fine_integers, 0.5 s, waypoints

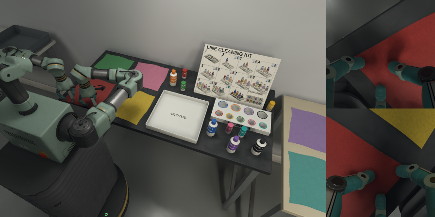R 344 11 16, -1 0 -100, -100 1 1, 44, tips 0 -19 147, 31 17 147, -31 18 147. L 344 166 15, 0 0 -100, 100 -1 0, 45, tips 0 22 146, 31 -18 146, -30 -17 146. Base. Camera -285 -673 946, 61 22 -76, 35 -94 0
34365,1059,1566,22054,-22295,-29,4378,0,-1893,14657,3056,1729,14684,-3078,1798,14679,34428,16636,1534,22295,22114,-37,4521,0,2200,14601,3082,-1824,14619,-2960,-1674,14650,0,0,0

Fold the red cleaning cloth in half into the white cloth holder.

34406,1051,1233,22234,-22211,25,3693,0,-994,14677,2943,1671,14697,-2982,1755,14696,34432,16697,1229,22193,22179,-45,1500,0,1611,14677,1790,-1038,14695,-1664,-994,14715,-30,-21,1
